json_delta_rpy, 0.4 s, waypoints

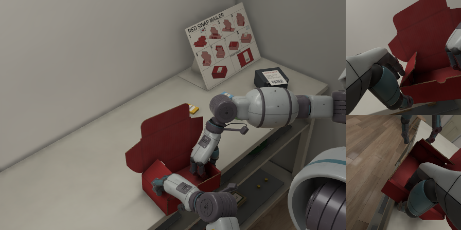R 636 -74 22, -1 -13 -99, 8 99 -13, 3, tips 21 41 153, 28 65 153, 6 65 153. L 602 137 83, 45 -12 -89, -89 -14 -43, 61, tips 22 -17 154, 29 -99 154, 6 -98 155. Base. Camera -90 835 1154, 56 -57 -60, -71 -70 0

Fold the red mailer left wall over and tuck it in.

{"right": {"position": {"x": -0.6, "y": -2.5, "z": -12.7}, "rotation": {"roll": -0.5, "pitch": 0.0, "yaw": 0.3}, "grip": 0.00, "thumb": {"thumb_x": 3.7, "thumb_y": 29.6, "thumb_z": -11.3}, "index": {"index_x": 0.9, "index_y": -14.5, "index_z": -6.1}, "middle": {"middle_x": 0.5, "middle_y": -4.8, "middle_z": -3.0}}, "left": {"position": {"x": 5.8, "y": -0.6, "z": -13.7}, "rotation": {"roll": 9.6, "pitch": 9.4, "yaw": -2.9}, "grip": 0.50, "thumb": {"thumb_x": -0.2, "thumb_y": 0.0, "thumb_z": -0.1}, "index": {"index_x": 3.1, "index_y": 2.5, "index_z": 0.0}, "middle": {"middle_x": 0.0, "middle_y": -0.1, "middle_z": 0.0}}, "base": {"forward": 0.1, "left": -0.1, "turn_left": 0.0}}
